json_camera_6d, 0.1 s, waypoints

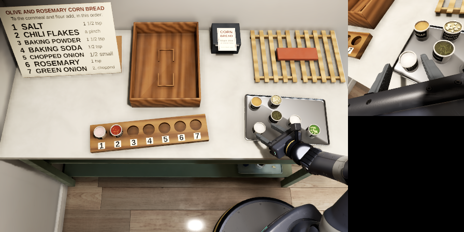R 345 58 1184, -44 -38 81, 83 -52 21, 62. Base. Camera 1202, 0 -37 -93
{"arm": {"position": [0.345, 0.058, 1.184], "rotation": [-0.344, -0.766, -0.543, 0.828, -0.520, 0.209], "gripper": 0.062}, "base": [0.000, 0.000, 0.000]}

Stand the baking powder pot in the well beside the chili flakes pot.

{"arm": {"position": [0.340, 0.055, 1.201], "rotation": [-0.351, -0.763, -0.543, 0.823, -0.528, 0.210], "gripper": 0.062}, "base": [0.000, 0.000, 0.000]}
